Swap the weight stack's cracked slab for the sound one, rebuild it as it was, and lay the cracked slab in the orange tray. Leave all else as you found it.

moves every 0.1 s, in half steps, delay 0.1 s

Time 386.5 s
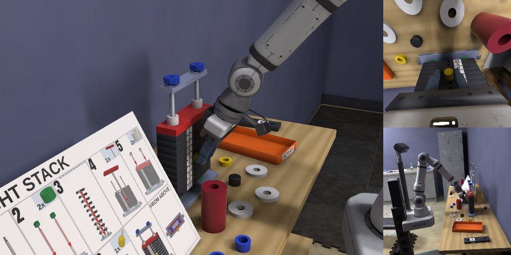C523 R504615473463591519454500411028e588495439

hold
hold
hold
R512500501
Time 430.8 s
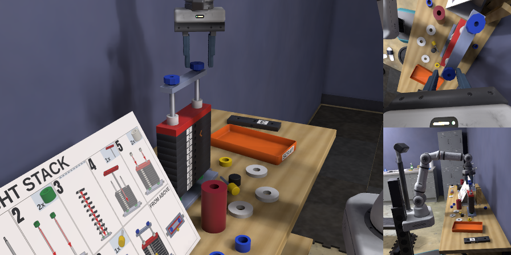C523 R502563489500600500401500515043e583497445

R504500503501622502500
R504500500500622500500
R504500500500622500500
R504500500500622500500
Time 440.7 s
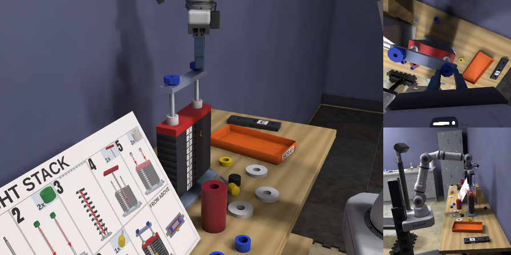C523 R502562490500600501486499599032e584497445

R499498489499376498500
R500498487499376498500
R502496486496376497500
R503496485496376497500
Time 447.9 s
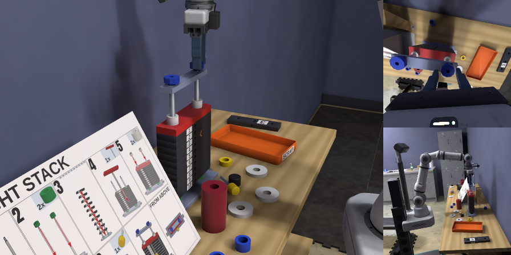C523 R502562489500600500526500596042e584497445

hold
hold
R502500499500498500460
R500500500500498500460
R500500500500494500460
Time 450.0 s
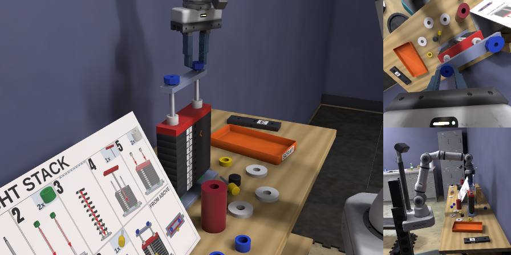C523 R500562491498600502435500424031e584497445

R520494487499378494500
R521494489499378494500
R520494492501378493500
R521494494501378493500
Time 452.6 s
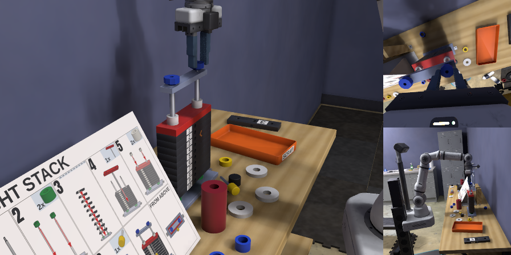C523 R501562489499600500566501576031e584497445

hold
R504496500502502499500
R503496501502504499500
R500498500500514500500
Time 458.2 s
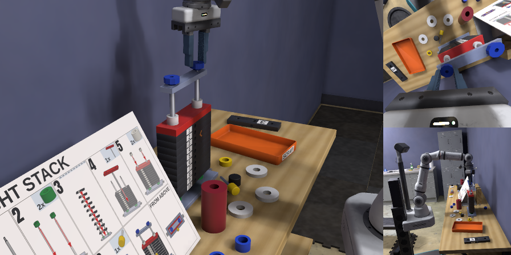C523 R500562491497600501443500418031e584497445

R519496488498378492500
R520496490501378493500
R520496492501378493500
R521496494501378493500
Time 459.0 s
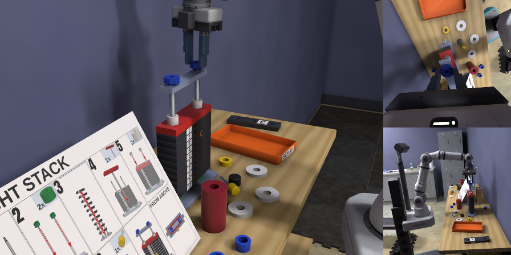C523 R500562489498600499587501452031e584497445

R516494501503378496500
R514494502503378496500
R513494503503378496500
R510494502503380496500
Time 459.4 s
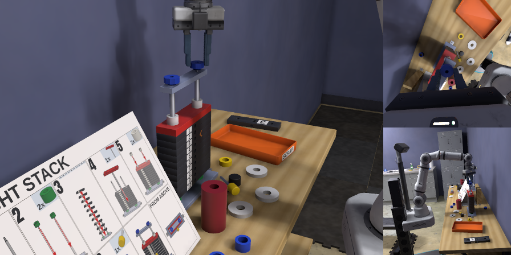C523 R501562489499600499595501532031e584497445

R508494503503388496500
R507494501503426496500
R504496500502468499500
hold
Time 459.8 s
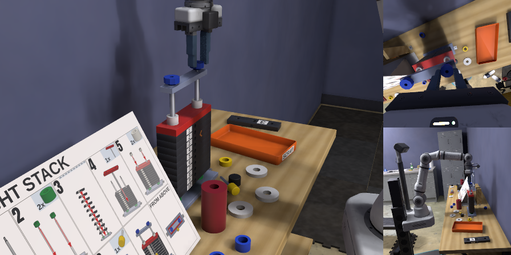C523 R501562489499600500566501575031e584497445

hold
R502498499500500500500
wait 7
R502498499500500500511
hold
R504496500502502499500
R504496500502504499500
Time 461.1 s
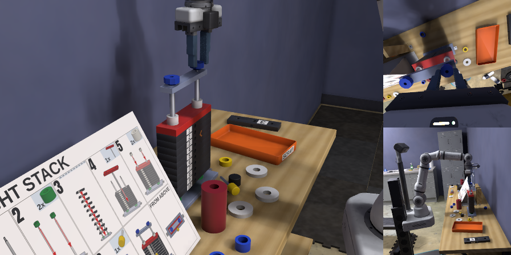C523 R501562489499600500565501576031e584497445

R502498499500514500500
R500500500500550500500
R500500500500588500500
R500500500500612500500
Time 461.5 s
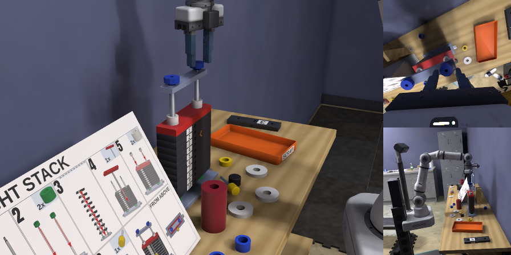C523 R502561489500600500581500559042e584497445

R500500500500618500500
R500500500500622500500
R500500500500622500500
R503500501500622500500
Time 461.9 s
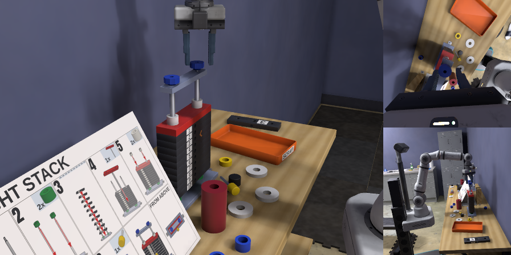C523 R502561489500600500600500492043e584497445

R503500501500620500500
R503500501500622500500
R504500500500622500500
R504500500500622500500
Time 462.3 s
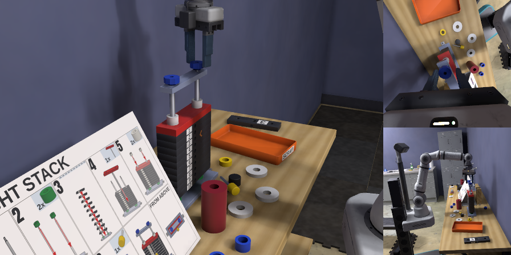C523 R502561489500600500552500415042e584497445

R502500499500620500500
R500500500500620500500
R500500500501622502500
R500500500501622502500
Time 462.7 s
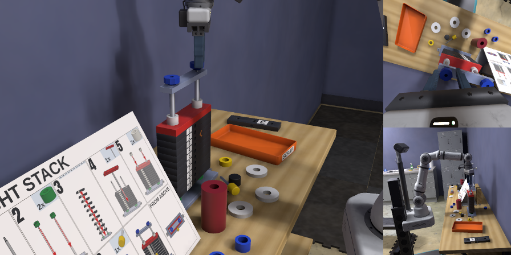C523 R502561489500600500483500402042e584497445

R500500500500620500500
R500500500500620500500
R500500500500622500500
R502500499501622502500
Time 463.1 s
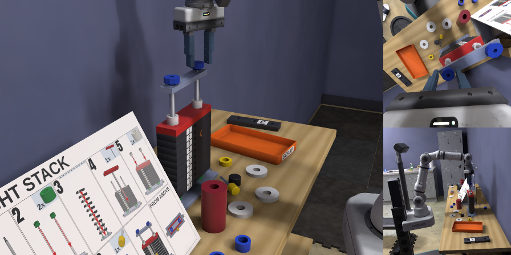C523 R502562489500600500410500456042e584497445

R500500500501620502500
R501500502501620502500
R504500503500622500500
R505500502500622500500
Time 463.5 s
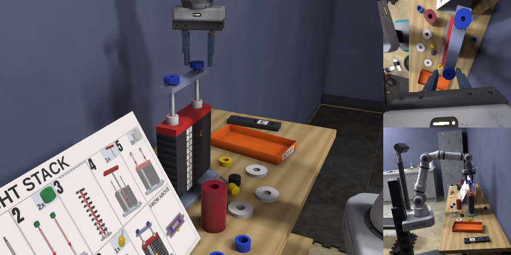C523 R501562489500600501407500537043e584497445

R504500500500622500500
R504500498501622502500
R502500499500620500500
R502500499498618501500
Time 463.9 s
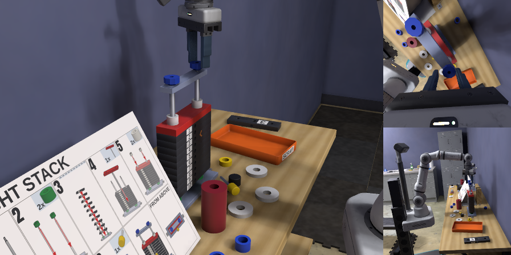C523 R502562489500600501465499594043e584497445

R500500500498610501500
R500500500500574500500
hold
R500500500
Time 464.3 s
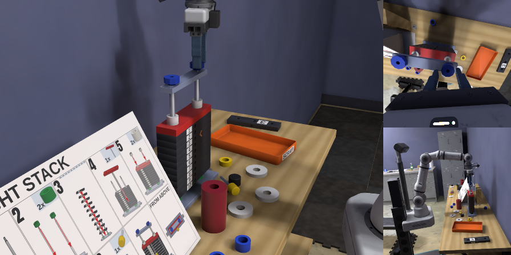C523 R502562489500600500527500596042e583497445

hold
hold
R497506504
R494512505
R494510505
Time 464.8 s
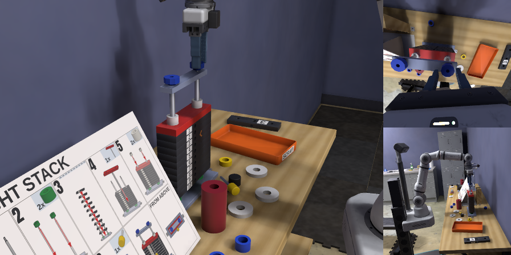C523 R502562489500600500527500596042e583497445

hold
hold
hold
R500500500
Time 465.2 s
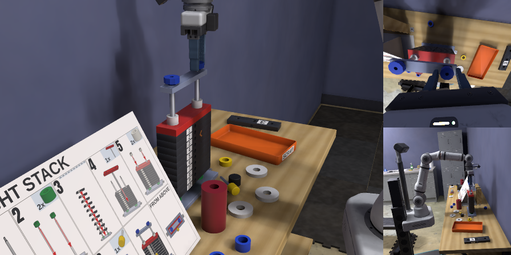C523 R501563490500600500526500596042e582497446

R500500500501500502460
R500500500501500502460
R500500500500500500461
R500500500
hold
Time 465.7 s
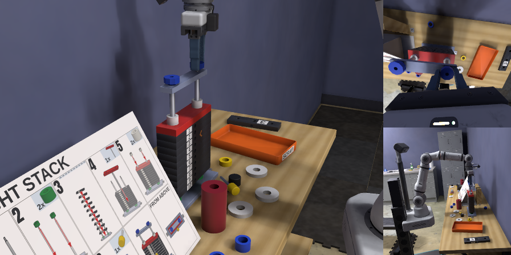C523 R501563490500600500526500596032e583497446

hold
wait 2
R500500500500476500500
R500500500500432500500
R500500500500396500500
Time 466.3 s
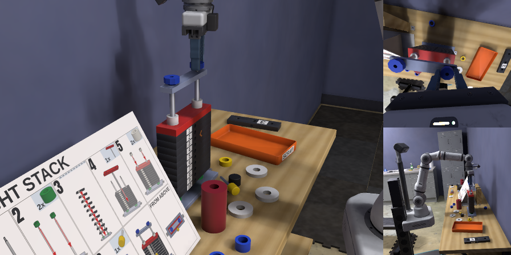C523 R501563490500600500516500599032e583497446

R500500500499382498500
R499498498499378498500
R499498498499378498500
R501496497500378500500
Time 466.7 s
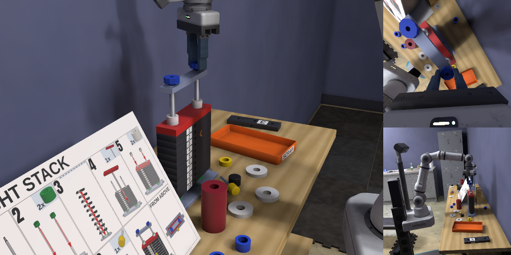C523 R501563490500600500432500573032e583497446

R501496497499380498500
R501494497499378498500
R501494497499378498500
R503494496499378498500
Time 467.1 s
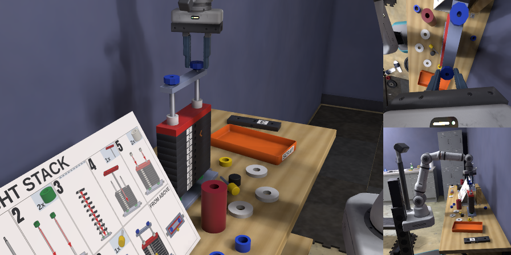C523 R501563490500600500400500499032e583497446

R503494496501380497500
R503494496501380497500
R503494496499378498500
R504494498499378498500
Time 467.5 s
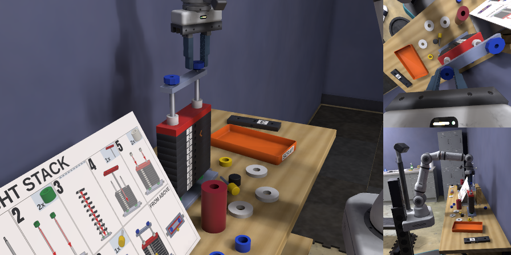C523 R500563490500600500434500425032e582497446

R504494498500378500500
R504494498500380500500
R504494498502380499500
R504494498501378497500
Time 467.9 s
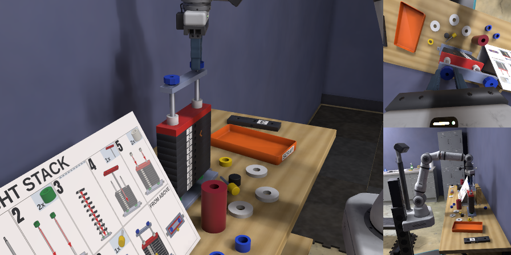C523 R500563490499600500500500400032e582497446

R504494500501378497500
R504494500502378499500
R504494500500380500500
R504494500499380498500
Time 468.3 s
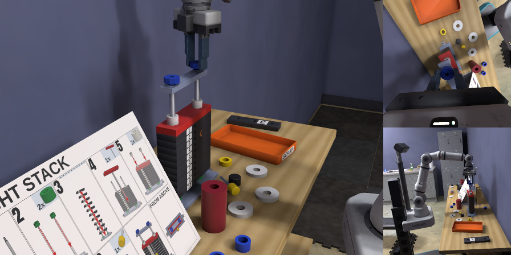C523 R500563490500600500574501433032e583497446

R503494501501378497500
R503494501502378499500
R503494501500378500500
R503494501500380500500
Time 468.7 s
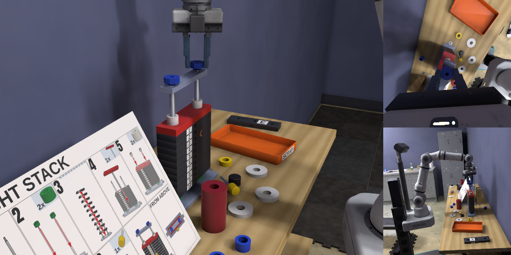C523 R501563490500600500598500520032e583497446

R503494501502380499500
R503496501502404499500
R500500500499448498500
hold
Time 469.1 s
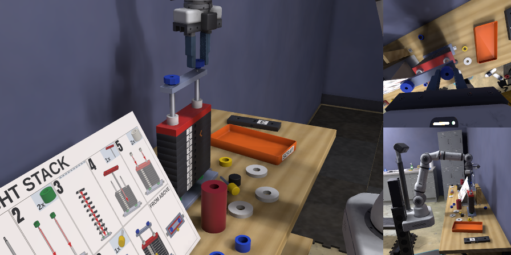C523 R501562490500600500567500575032e583497446

R500500500500498500500
R500500500
hold
R500498500
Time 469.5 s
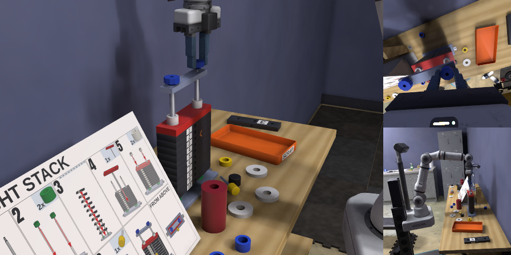C523 R501563490500600500566500575032e583497446

R500484500
R502468499500502500500
R508454498500508500500
R517452498500516500500
